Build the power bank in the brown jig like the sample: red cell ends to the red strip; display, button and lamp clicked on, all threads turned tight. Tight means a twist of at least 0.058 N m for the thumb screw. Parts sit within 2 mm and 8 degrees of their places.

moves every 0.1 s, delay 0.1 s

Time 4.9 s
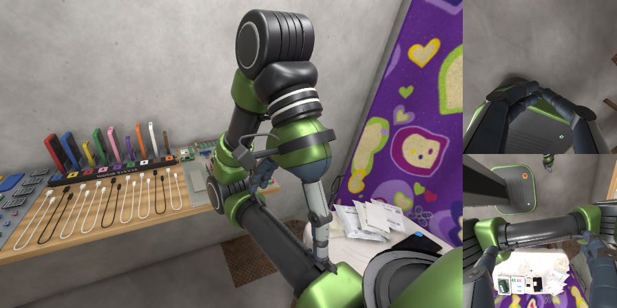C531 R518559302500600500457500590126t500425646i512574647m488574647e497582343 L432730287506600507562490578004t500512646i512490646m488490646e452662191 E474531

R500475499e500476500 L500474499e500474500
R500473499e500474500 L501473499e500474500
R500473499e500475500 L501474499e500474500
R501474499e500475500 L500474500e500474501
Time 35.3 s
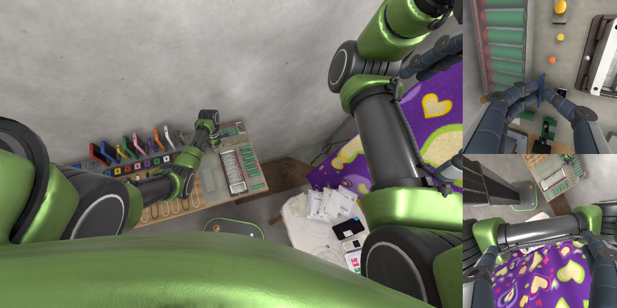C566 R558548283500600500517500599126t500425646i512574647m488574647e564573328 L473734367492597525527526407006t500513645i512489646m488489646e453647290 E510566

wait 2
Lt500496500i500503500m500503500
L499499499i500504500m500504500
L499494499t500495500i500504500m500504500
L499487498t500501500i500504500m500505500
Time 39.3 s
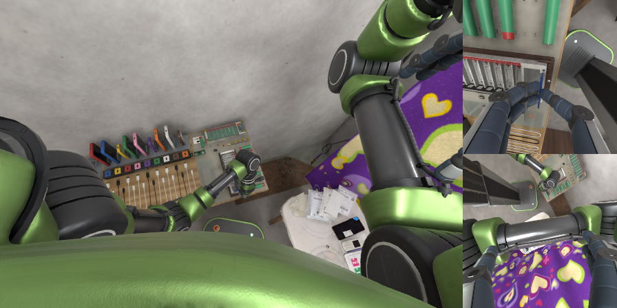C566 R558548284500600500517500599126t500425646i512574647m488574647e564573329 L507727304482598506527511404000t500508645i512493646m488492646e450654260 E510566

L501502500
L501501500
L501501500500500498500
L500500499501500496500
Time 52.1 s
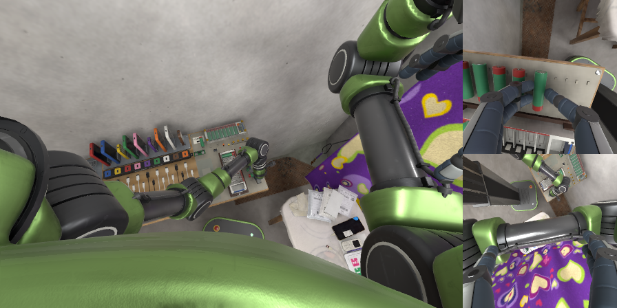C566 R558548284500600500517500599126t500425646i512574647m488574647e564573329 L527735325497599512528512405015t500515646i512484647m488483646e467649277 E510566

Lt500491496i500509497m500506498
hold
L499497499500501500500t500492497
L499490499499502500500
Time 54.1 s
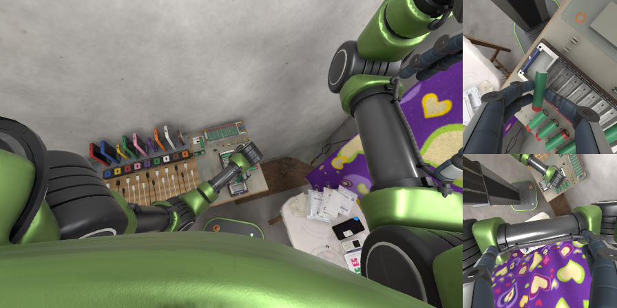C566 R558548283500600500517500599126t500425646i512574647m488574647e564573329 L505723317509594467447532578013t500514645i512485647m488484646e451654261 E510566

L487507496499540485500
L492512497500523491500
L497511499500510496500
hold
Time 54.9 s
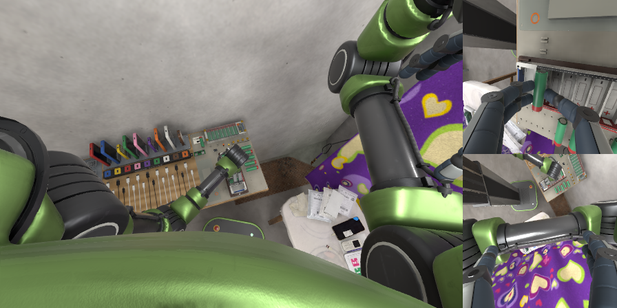C566 R558548284500600500517500599126t500425646i512574647m488574647e564573329 L503727317509593464474537589013t500514645i512485647m488484646e446654256 E510566

L500501499500499499500
L500504499500498499500
L500507499500497500500
L500509499500497500500
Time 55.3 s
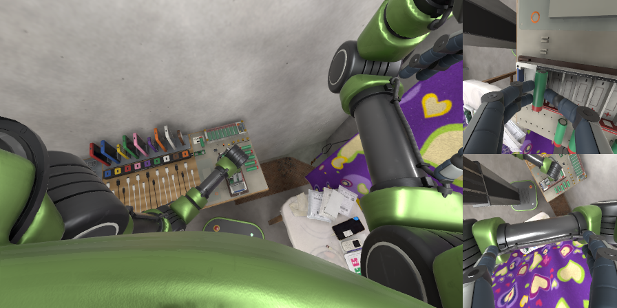C566 R558548284500600500517500599126t500425646i512574647m488574647e564573329 L503729317511593464473538589013t500514645i512485647m488484646e447654257 E510566

L500507499
L500505498
L500502499
hold
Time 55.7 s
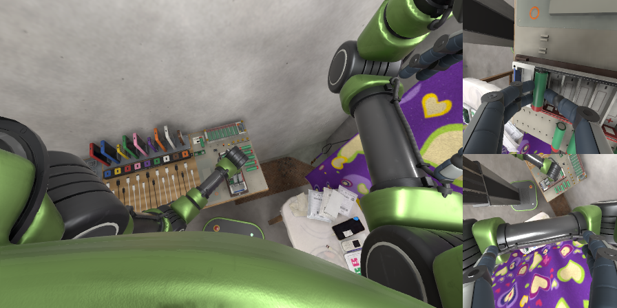C566 R558548284500600500517500599126t500425646i512574647m488574647e564573329 L503731317511593464471538588013t500514645i512485647m488484646e447654257 E510566

hold
Lt500495498i500506498m500504498
Lt500498500i500502500m500501500
Lt500501500i500499500m500499500
Lt500502500i500498500m500498500
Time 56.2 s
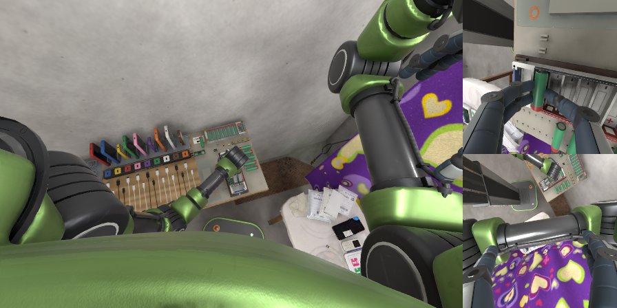C566 R558548284500600500517500599126t500425646i512574647m488574647e564573329 L503731317511593464471538588015t500515645i512484647m488483646e447654257 E510566

hold
hold
Lm500502500
L500495500i500499500m500502500
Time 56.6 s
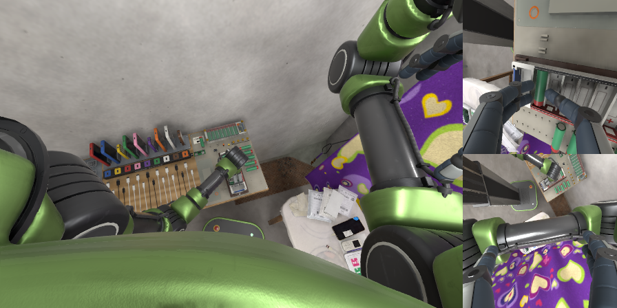C566 R558548284500600500517500599126t500425646i512574647m488574647e564573329 L503731317511593464471538588017t500517645i512483646m488482646e447654257 E510566

L500489503501500500500
L503485515503500500500t500501500
L507485530505500501500t500502500m500499501
L513490548507501502500
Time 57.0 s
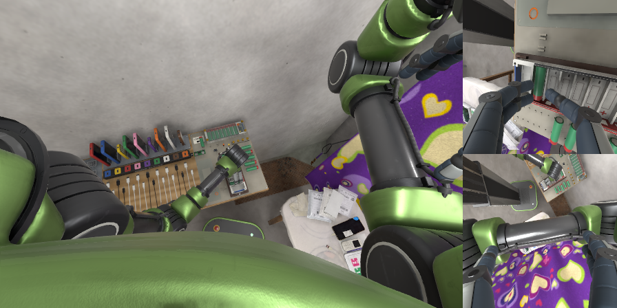C566 R558548284500600500517500599126t500425646i512574647m488574647e564573329 L504727321511594467471535589018t500517645i512482646m488483646e448654259 E510566

L517495561509501503500
L520498570510502503500
L520500572511502503500
L519501571511502503500
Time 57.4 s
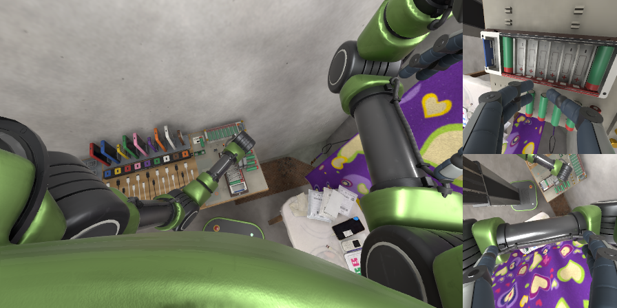C566 R558548284500600500517500599126t500425646i512574647m488574647e564573329 L510726344507597476472525593019t500519645i512482646m488482647e459651273 E510566

L517502565511501503500
L513503550509501502500
L509504532507501501500
L504503515
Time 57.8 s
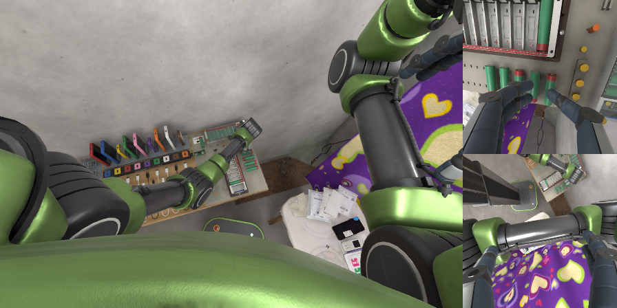C566 R558548283500600500517500599126t500425646i512574647m488574647e564573328 L515728362504599486473515595019t500519645i512482646m488482647e468645286 E510566

hold
hold
hold
hold
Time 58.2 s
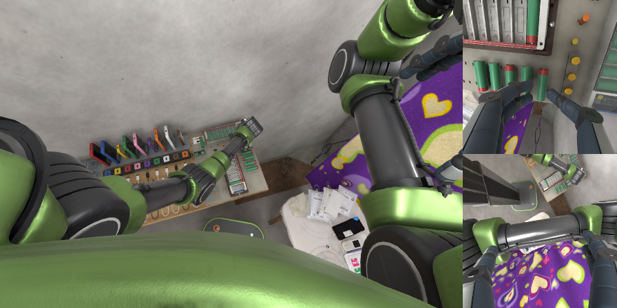C566 R558548283500600500517500599126t500425646i512574647m488574647e564573329 L515728364504599488473513595019t500519645i512482646m488482647e469645287 E510566

hold
hold
L500504500500500501500
L500509500
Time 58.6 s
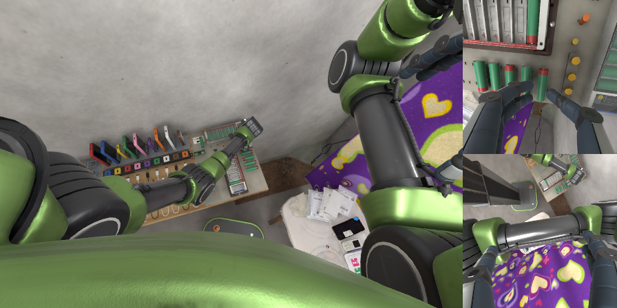C566 R558548283500600500517500599126t500425646i512574647m488574647e564573328 L515728364504599488473513595019t500519645i512482646m488482647e469645287 E510566

L500515501
L500518501
L500515501
L500511500
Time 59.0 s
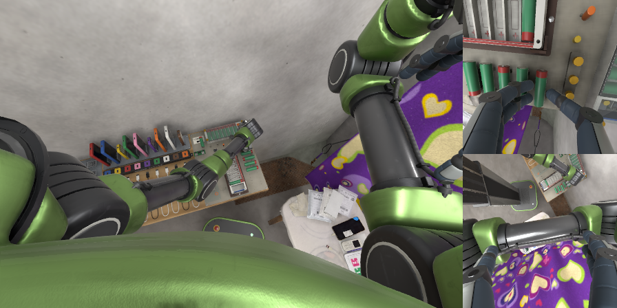C566 R558548283500600500517500599126t500425646i512574647m488574647e564573328 L516735365503599487473513595019t500519645i512482646m488482647e471643290 E510566

hold
hold
L499500498m500499500
hold
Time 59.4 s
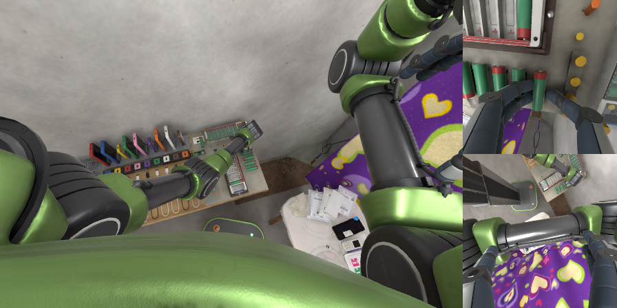C566 R558548283500600500517500599126t500425646i512574647m488574647e564573328 L516735365503599488473513595019t500519645i512482646m488483646e472642291 E510566

hold
Lt500496500i500504500
Lm500499500
Lt500496500i500499500
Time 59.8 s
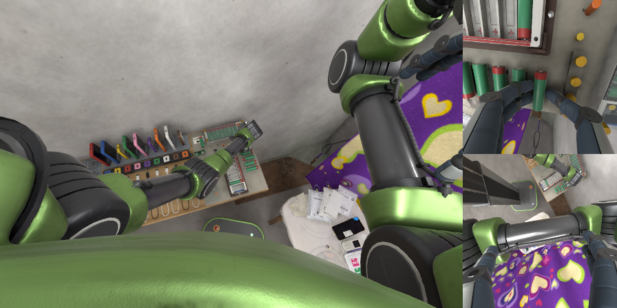C566 R558548283500600500517500599126t500425646i512574647m488574647e564573328 L516735365503599488473513595015t500516645i512484647m488483646e472642291 E510566

Lt500501500i500501500
Lt500497499i500503499m500502500
Lt500494498i500506499m500505499
L499498499500499500500t500492497i500507498m500506499
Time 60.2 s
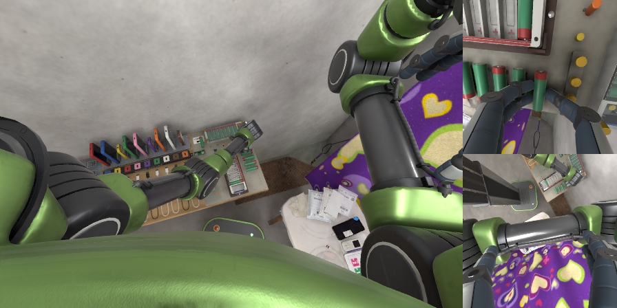C566 R558548283500600500517500599126t500425646i512574647m488574647e564573328 L516735365503599488473513595014t500515645i512484647m488484646e472642291 E510566

L499492499500498501500m500505498
L497486497501492501500t500492497i500507497m500506498
L494482494502478503500
L490483490504462505500
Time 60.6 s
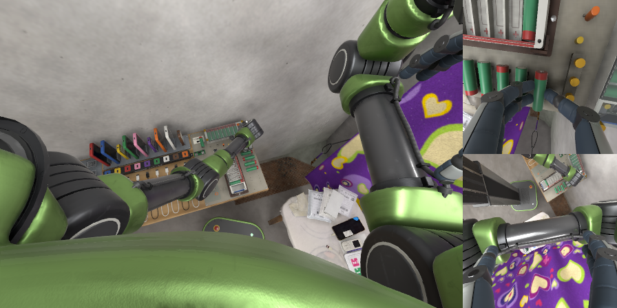C566 R558548283500600500517500599126t500425646i512574647m488574647e564573328 L515731364503599489459511590013t500515645i512485646m488484646e471643289 E510566

L487486487505446506500i500507498
L485490485506437506500
L484493484507431505500
L484494484507430504500
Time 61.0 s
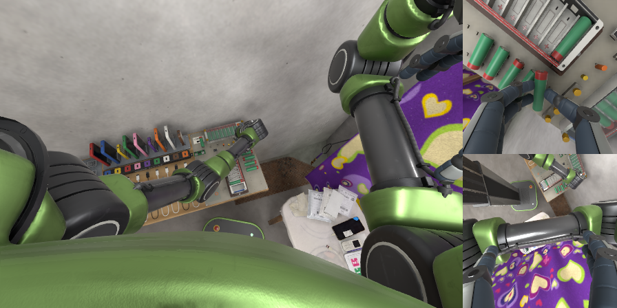C566 R558548283500600500517500599126t500425646i512574647m488574647e564573329 L511729360502600497413503549013t500514645i512485646m488484646e473642290 E510566

L483494484507429503500
L482494483508429500500
L482494482512429494500
L481494482515430489500
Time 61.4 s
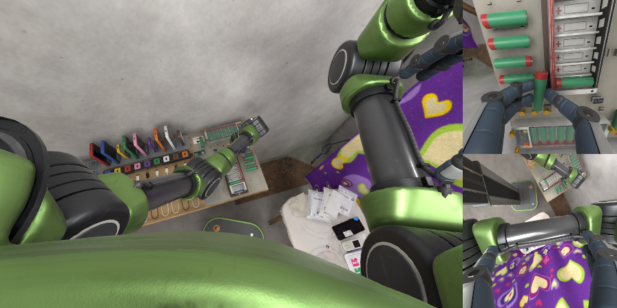C566 R558548283500600500517500599126t500425646i512574647m488574647e564573328 L505727355500600509405503469013t500514645i512485646m488484646e472643290 E510566

L481494481517431485500
L481494482514431484500
L482494483507431487500
L484495485501433489500
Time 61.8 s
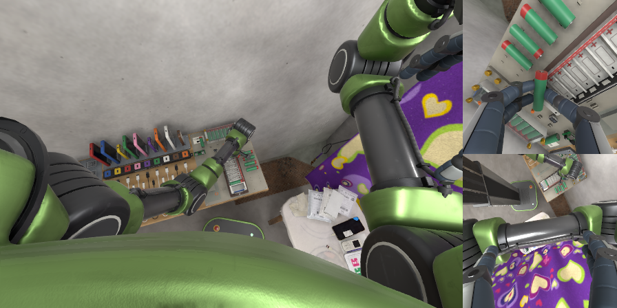C566 R558548283500600500517500599126t500425646i512574647m488574647e564573329 L500725350502596528459526413013t500514645i512485646m488484646e460650278 E510566

L486498487498438491500
L488503488499449493500
L492506491500466495500
L495508494500481497500
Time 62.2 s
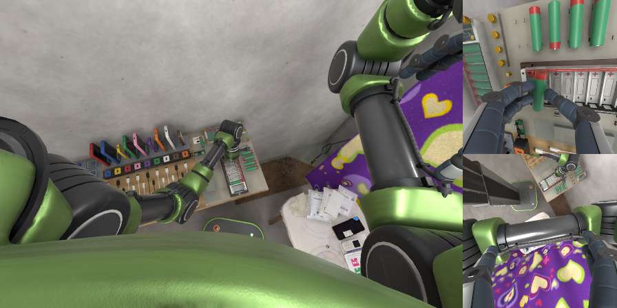C566 R558548284500600500517500599126t500425646i512574647m488574647e564573328 L495726346494597525520526406013t500514645i512485646m488484646e455652273 E510566

hold
hold
hold
hold
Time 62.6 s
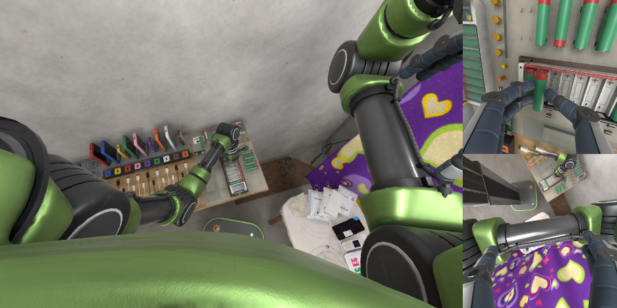C566 R558548284500600500517500599126t500425646i512574647m488574647e564573329 L495727345493597524527525407013t500514645i512485646m488484646e454652273 E510566

hold
L499502499
L499505499
L498509499
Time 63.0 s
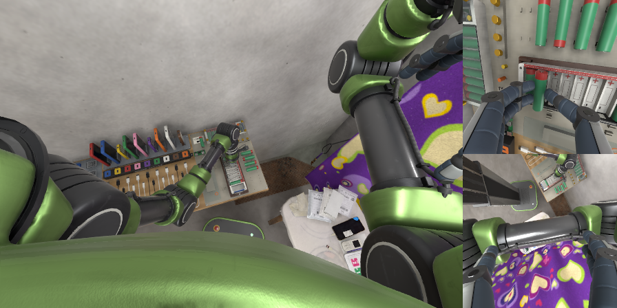C566 R558548283500600500517500599126t500425646i512574647m488574647e564573328 L495728345493597524527525407013t500514645i512485646m488484646e454652273 E510566

L498511499
L498510499
L499507499
L500503499
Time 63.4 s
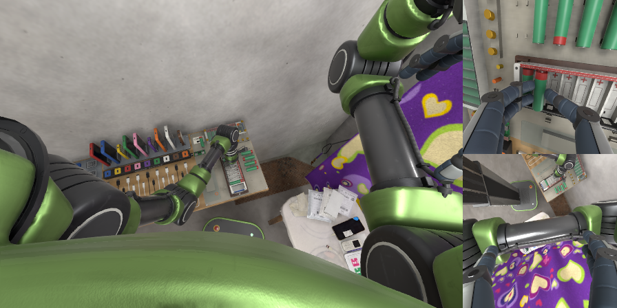C566 R558548283500600500517500599126t500425646i512574647m488574647e564573328 L494732345493597525527525407013t500514645i512485646m488484646e455652273 E510566

hold
hold
hold
Lt500495498i500506498m500505498
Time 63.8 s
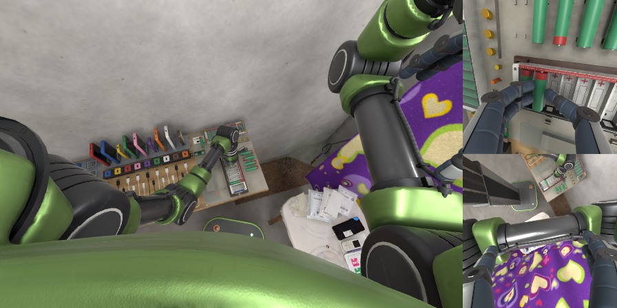C566 R558548283500600500517500599126t500425646i512574647m488574647e564573329 L494732345493597525527525407013t500514645i512485646m488484646e455652273 E510566

Lt500498499i500502499m500502499
Lt500501500i500499500m500499500
Lt500502500i500498500m500498500
Lm500498500
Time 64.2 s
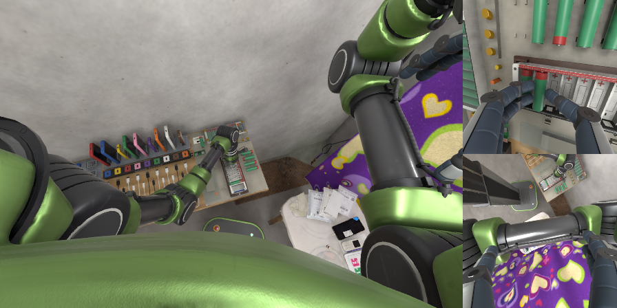C566 R558548283500600500517500599126t500425646i512574647m488574647e564573328 L494732345493597525527525407016t500516645i512483647m488483646e455652273 E510566

L500495499t500502500m500499500
L501490497i500499500
L511486494499500500500t500502500
L523484489498500500500
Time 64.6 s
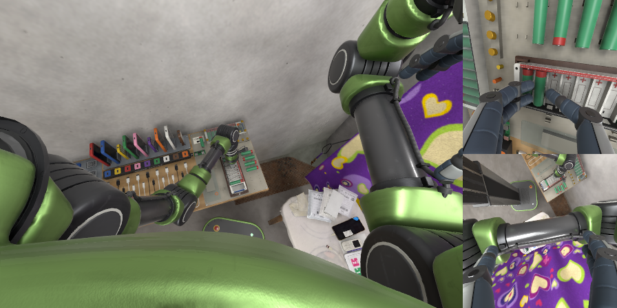C566 R558548283500600500517500599126t500425646i512574647m488574647e564573329 L496729344493597524527525407019t500518645i512482647m488482646e455652273 E510566

L540488483495501499500
L554493478494501498500
L561498476493501498500
L561501477493500497500
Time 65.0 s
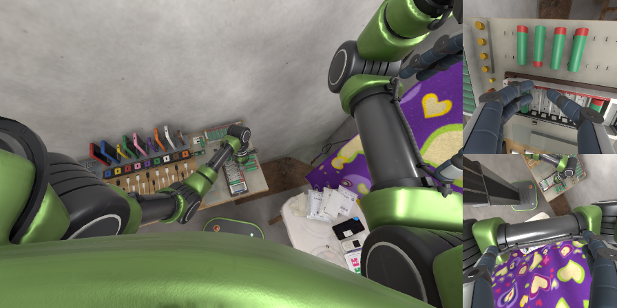C566 R558548284500600500517500599126t500425646i512574647m488574647e564573329 L511727338494598519526519406020t500519645i512482647m488482646e460650276 E510566

L548503481494500498500
L532504486496500498500
L515503492
L505501496499500499500
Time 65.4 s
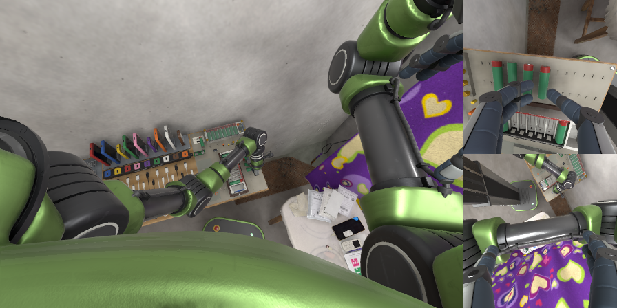C566 R558548283500600500517500599126t500425646i512574647m488574647e564573328 L524728333496599513527514405020t500519645i512482647m488482646e466648279 E510566

hold
hold
hold
hold
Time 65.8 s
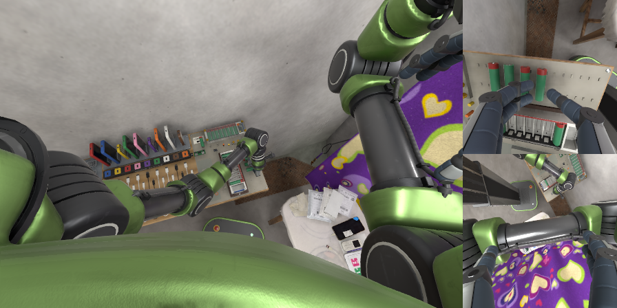C566 R558548283500600500517500599126t500425646i512574647m488574647e564573329 L525728333496599513527513405020t500519645i512482647m488482646e467648280 E510566

hold
L499505500
L498510500499500499500
L498516500499499499500
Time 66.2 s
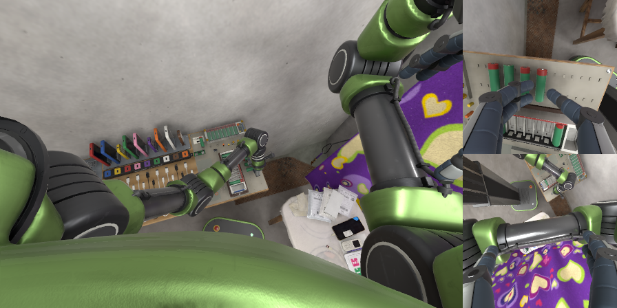C566 R558548283500600500517500599126t500425646i512574647m488574647e564573329 L525730333497599513527513405020t500519645i512482647m488482646e467648280 E510566

L498518500
L499516499
L499511499
L499505499500500500500
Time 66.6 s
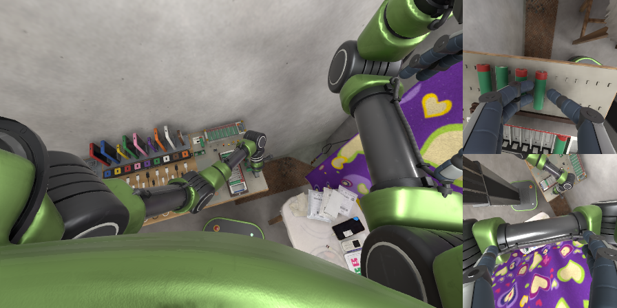C566 R558548283500600500517500599126t500425646i512574647m488574647e564573328 L525735333497599512528512405019t500519645i512483646m488483646e468647282 E510566

Lm500499501
hold
Li500498501
Lm500498501
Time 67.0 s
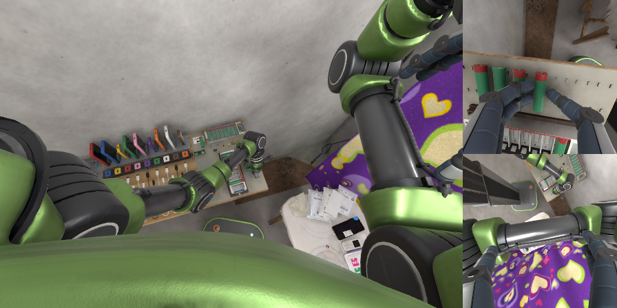C566 R558548284500600500517500599126t500425646i512574647m488574647e564573329 L524735333497599512528512405019t500519645i512483646m488483646e468647282 E510566

hold
Lt500496501i500503501m500504501
Li500504500
Lt500496500i500499500m500499500
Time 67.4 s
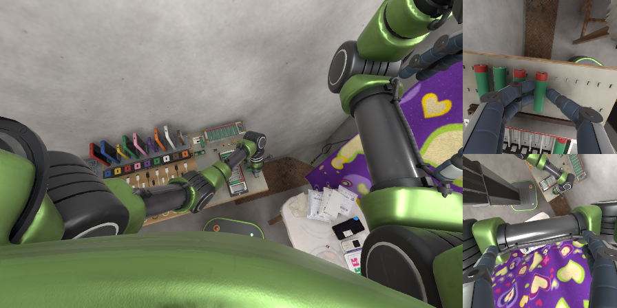C566 R558548284500600500517500599126t500425646i512574647m488574647e564573329 L524735333497599512528512405015t500517646i512485647m488485647e469647282 E510566

Lt500498499i500501499m500502499
Lt500495498i500504499m500505498
Lt500493497i500507498m500508498
L499498499t500492497i500507498
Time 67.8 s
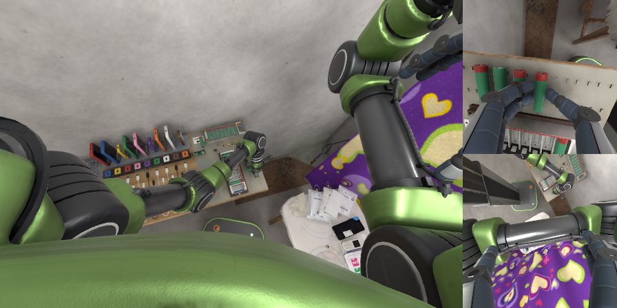C566 R558548284500600500517500599126t500425646i512574647m488574647e564573329 L524735333497599512528512405014t500516645i512485646m488485647e469647282 E510566

L499492499
L497485499
L492476501501500500500m500507497
L480475504503500501500
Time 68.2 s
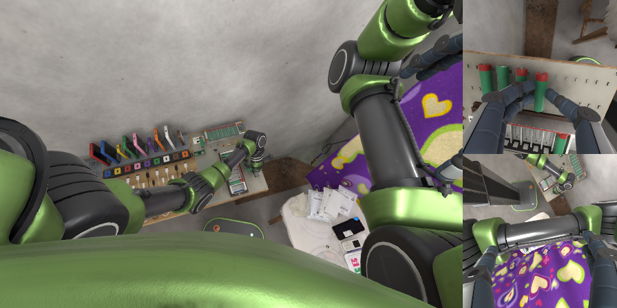C566 R558548283500600500517500599126t500425646i512574647m488574647e564573328 L524731333497599512528512405013t500516645i512485646m488486647e467648280 E510566

L462480508505500502500
L446488511507500502500
L437495513508500502500
L440499512508500502500
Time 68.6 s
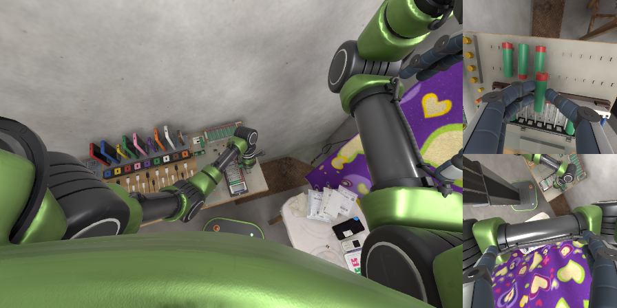C566 R558548283500600500517500599126t500425646i512574647m488574647e564573329 L508726337495598519527519406013t500516645i512485646m488486646e458651273 E510566

L454502509507500502500
L471503506
hold
L496501501501500501500
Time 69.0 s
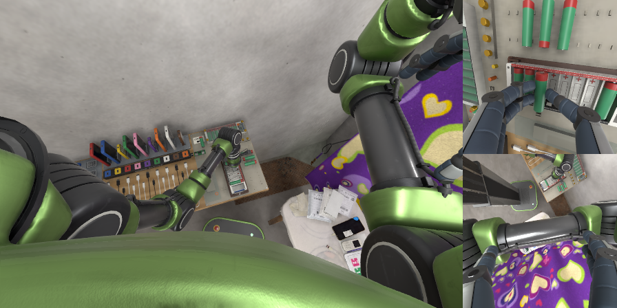C566 R558548284500600500517500599126t500425646i512574647m488574647e564573329 L496727340494597524527525407013t500516645i512485646m488486646e453653269 E510566

hold
hold
hold
hold
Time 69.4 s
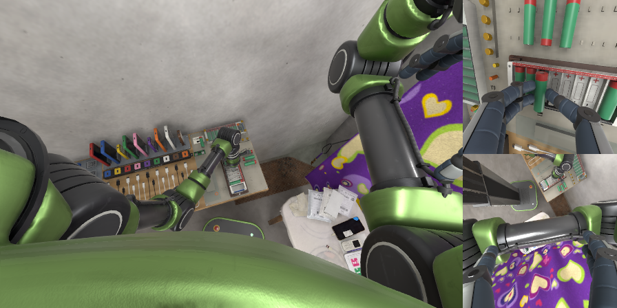C566 R558548284500600500517500599126t500425646i512574647m488574647e564573328 L496727340493597525527525407013t500516645i512485646m488486646e453653269 E510566

hold
L499501499
L499504499500501501500
L499508499
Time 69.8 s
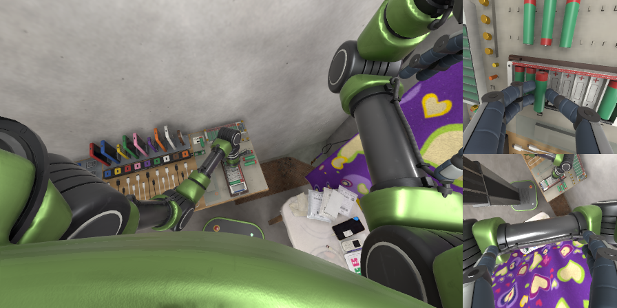C566 R558548284500600500517500599126t500425646i512574647m488574647e564573329 L496728340493597525526526407013t500516645i512485646m488486646e453653269 E510566

L500510499
L500509499
L500506499
hold
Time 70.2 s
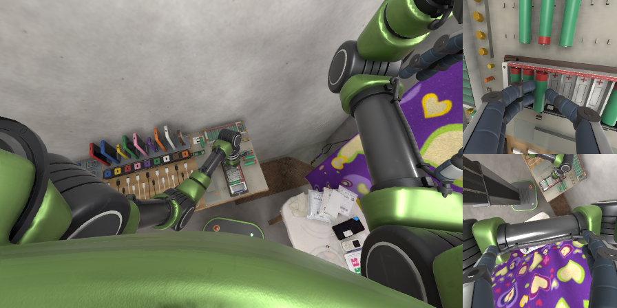C566 R558548284500600500517500599126t500425646i512574647m488574647e564573329 L496731340493597524526525407013t500516645i512485646m488486646e453652270 E510566

hold
hold
hold
hold
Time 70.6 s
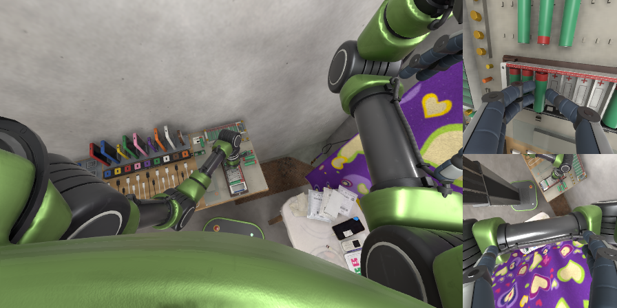C566 R558548284500600500517500599126t500425646i512574647m488574647e564573329 L496732340493597525526526407013t500516645i512485646m488486646e454652270 E510566

hold
hold
hold
hold
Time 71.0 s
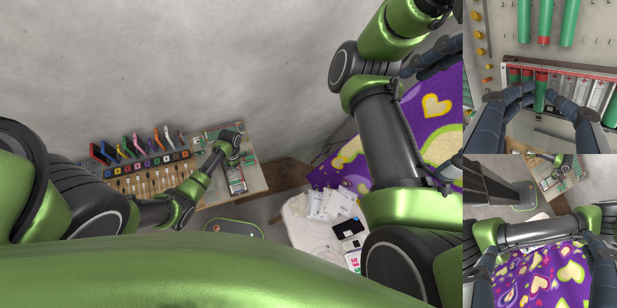C566 R558548284500600500517500599126t500425646i512574647m488574647e564573329 L496732340493597525526526407013t500516645i512485646m488486646e454652270 E510566

hold
hold
hold
hold
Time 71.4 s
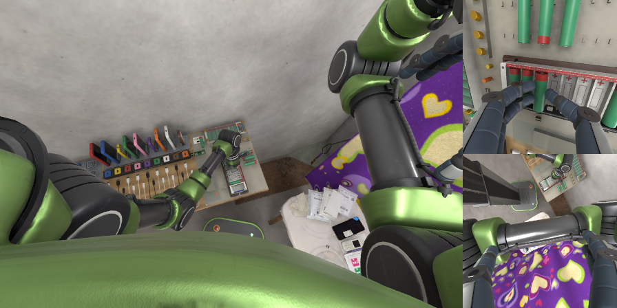C566 R558548284500600500517500599126t500425646i512574647m488574647e564573329 L496732340493597525526526407013t500516645i512485646m488486646e454652270 E510566

hold
hold
hold
hold
